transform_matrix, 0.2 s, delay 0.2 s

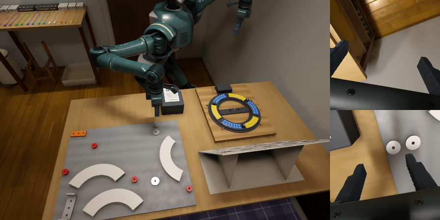R 191 -520 120, 0 -1 -100, 54 -84 1, 63. L 389 150 266, 0 0 -100, 0 100 0, 110. Base. Camera 481 -1032 792, -28 59 -76, 90 44 1
right matrix: 0.844 0.537 0.002 0.191 0.537 -0.844 -0.007 -0.520 -0.002 0.006 -1.000 0.120; gripper: 0.063
left matrix: -1.000 -0.001 0.001 0.389 -0.001 1.000 -0.001 0.150 -0.001 -0.001 -1.000 0.266; gripper: 0.110
base: 0.000 0.000 0.000

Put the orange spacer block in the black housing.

right matrix: 0.851 0.526 -0.003 0.107 0.526 -0.851 -0.006 -0.602 -0.006 0.004 -1.000 0.120
left matrix: -1.000 -0.001 0.001 0.389 -0.001 1.000 0.000 0.150 -0.001 0.000 -1.000 0.266
